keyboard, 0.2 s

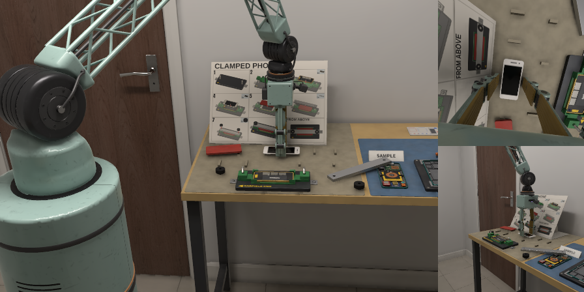R 168 769 1633, 0 100 0, -16 0 -99, 72. Base. Camera 801, -3 42 91, 100 6 0

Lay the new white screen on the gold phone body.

> f1 x24
